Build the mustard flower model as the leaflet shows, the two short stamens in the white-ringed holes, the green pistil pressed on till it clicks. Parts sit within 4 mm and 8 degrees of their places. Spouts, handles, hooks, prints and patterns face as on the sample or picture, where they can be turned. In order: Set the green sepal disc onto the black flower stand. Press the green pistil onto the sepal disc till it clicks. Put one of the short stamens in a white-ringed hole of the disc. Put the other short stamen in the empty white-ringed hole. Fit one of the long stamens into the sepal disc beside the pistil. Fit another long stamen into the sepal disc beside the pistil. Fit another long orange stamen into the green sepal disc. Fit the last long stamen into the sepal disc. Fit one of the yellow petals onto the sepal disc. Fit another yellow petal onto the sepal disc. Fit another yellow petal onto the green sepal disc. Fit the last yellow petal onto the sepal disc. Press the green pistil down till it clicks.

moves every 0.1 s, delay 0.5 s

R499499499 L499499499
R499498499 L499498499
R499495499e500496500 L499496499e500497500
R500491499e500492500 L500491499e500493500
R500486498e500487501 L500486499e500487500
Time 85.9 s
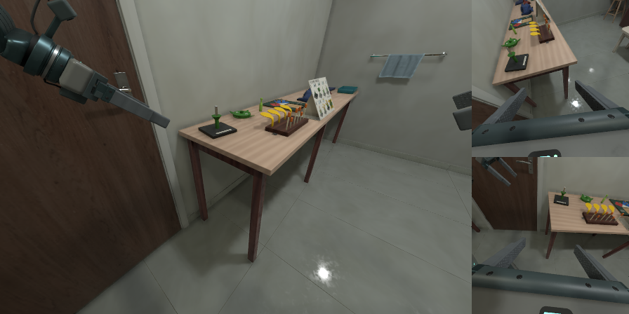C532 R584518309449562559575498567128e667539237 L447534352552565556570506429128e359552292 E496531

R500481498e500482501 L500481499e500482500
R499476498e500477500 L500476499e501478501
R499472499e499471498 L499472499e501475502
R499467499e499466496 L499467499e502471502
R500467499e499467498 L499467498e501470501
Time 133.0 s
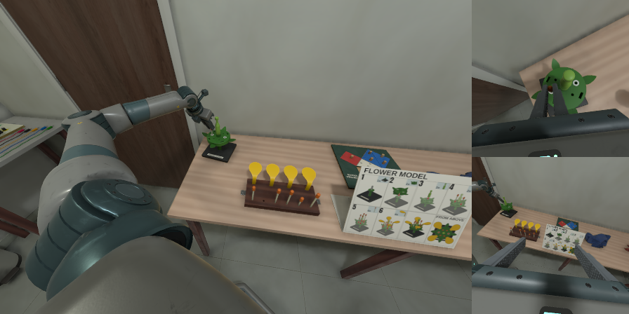C545 R619513231503562578600498497128e630533123 L465629438523586545588501452012e389571348 E539544

hold
L499496499
L497490495
L495481492
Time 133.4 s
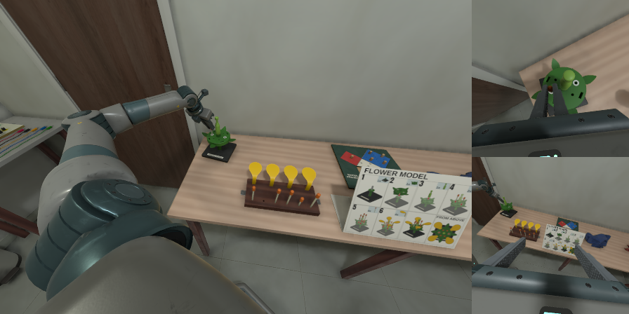C545 R619513231503562578600498497128e630533123 L466629438523586545588501452012e389571348 E539544

L494465490
L497452487
L507449478499503501500
L519456465499506501500
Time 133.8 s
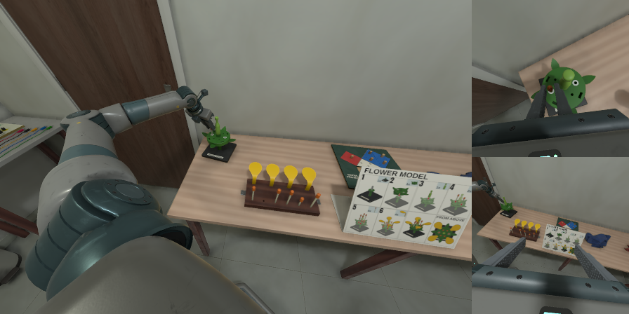C545 R619513231503562578600498497128e630533123 L466629438524586545588501452021e389571348 E539544

L532472452498509502500
L539487444498511502500
L543498439498512502500
L544504437498512502500
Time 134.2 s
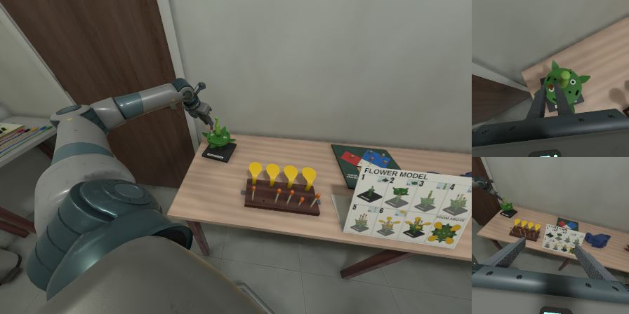C545 R619513231503562578600498497128e630533123 L464619435524586545588501452021e386566346 E539544

L545507436498512502500
L545508436498513502500
L546508437498513502500
L547508438498513502500
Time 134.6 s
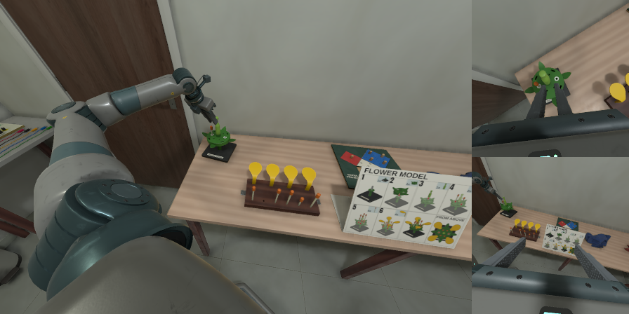C545 R619513231503562578600498497128e630533123 L476610418526587541582502443021e386564347 E539544

L549509440497513502500
L550510441497513502500e544534522
L551511444498513502500e551533523
L553512445498513502500
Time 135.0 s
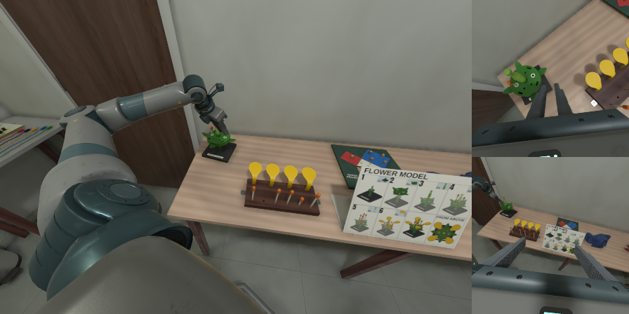C545 R619513231503562578600498497128e630533123 L488612401529588537575503434021e389568349 E539544

L555513447498513502500
L556513449498513502500
L558515451498514502500
L559516453498514502500
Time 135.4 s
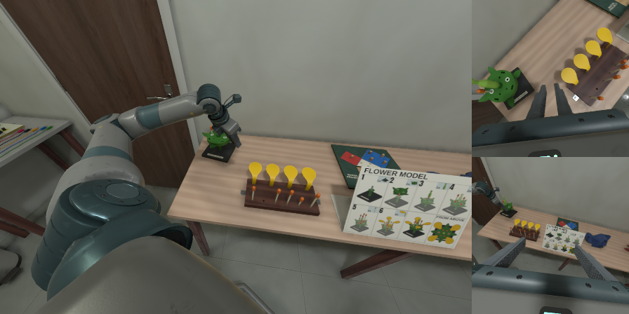C545 R619513231504562578600498497128e630533123 L506616380532590529563503423021e404580357 E539544

L560517455498514502500
L561517457498513502500e574521505
L561517458498513502500e570509505
L561518459498513502500e568504503
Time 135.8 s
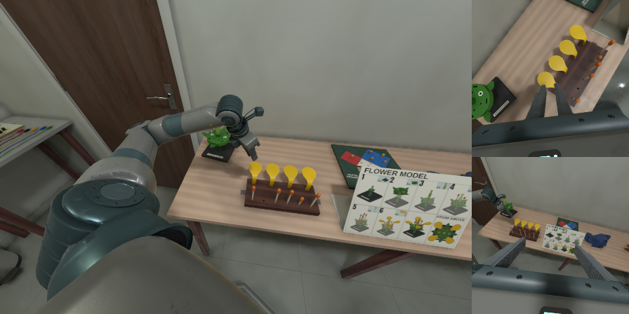C545 R619512231503562578600498497128e630532123 L524620365533591523552503415021e424591363 E539544

L561519460498514502500
L559522462498513502500
L549531469498511501500
L537541478499508500500
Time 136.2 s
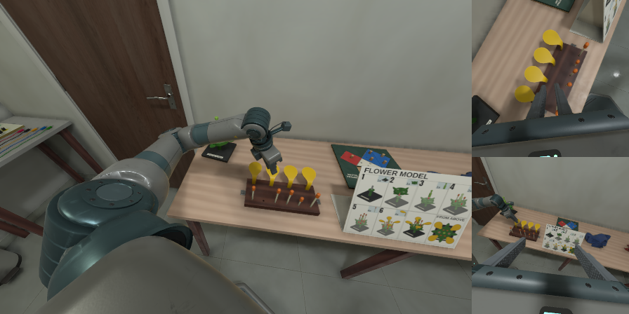C545 R619512231504562578600498497128e629532123 L541625353534593517540502408021e442597365 E539544

L524543488
L514537496
L507523500
hold
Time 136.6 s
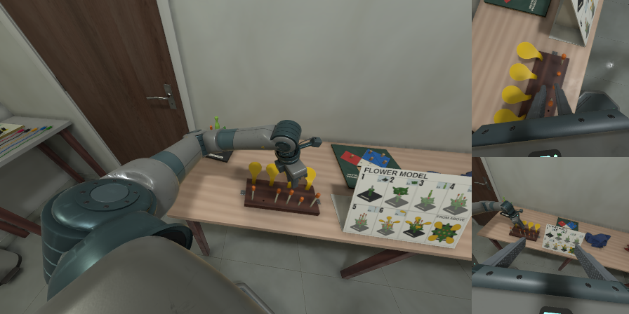C545 R619512231503562578600498497128e629532123 L560631341533594510527501404021e463599366 E539544

hold
L499501500500500500500
hold
hold
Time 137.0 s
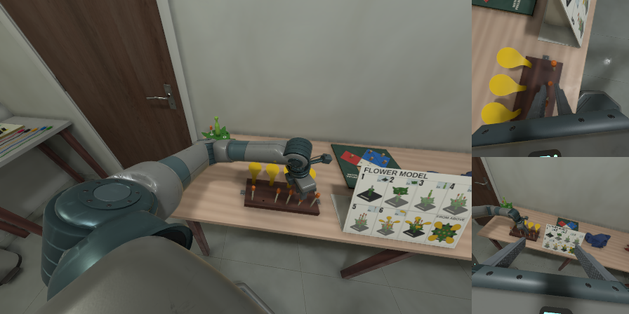C545 R619512231503562578600498497128e629532123 L569644337533594508521500402021e471606361 E539544

hold
hold
hold
hold
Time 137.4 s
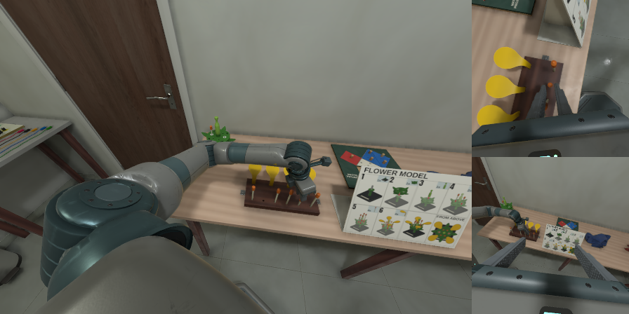C545 R619512231503562578600498497128e629532123 L569646337533594508521500402021e471608361 E539544

L498499500
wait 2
L502506501500500500507
L505513501
L507519502
L507520502
L504514501
L502507500500500499500
hold
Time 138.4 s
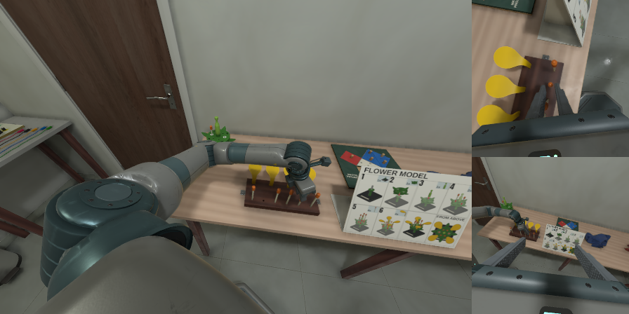C545 R619512231503562578600498497128e629532123 L570647337533594508521500402029e471608361 E539544

L499500500
hold
hold
hold
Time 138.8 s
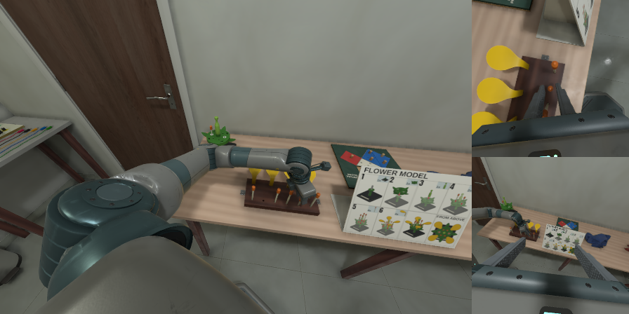C545 R619512231503562578600498497128e629532123 L572653338533594507521500402028e471610359 E539544

L499499500500500500471
L499498499
hold
L499496499
L499490500
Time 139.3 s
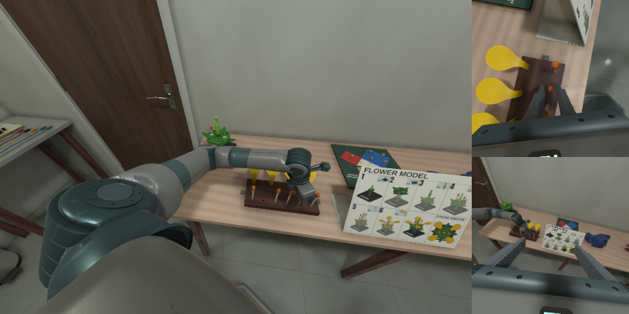C545 R619512231503562578600498497128e629532123 L572653338533594507521500402028e471611359 E539544

L498483500
L498475500
L497469501500499500500
L492465508499497500500
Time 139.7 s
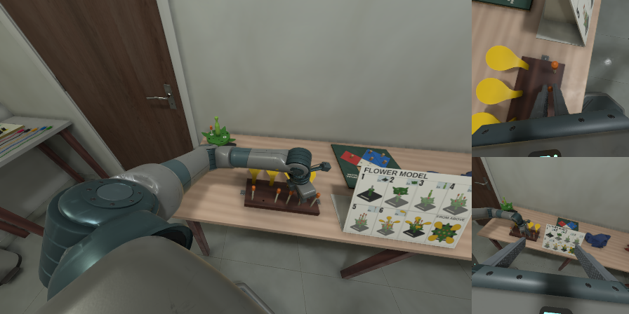C545 R619512231503562578600498497128e629532123 L572653338533594508521500402013e472611359 E539544

L483464517500494500500
L471466532500489500500
L459470543500484500500
L452473551500481500500
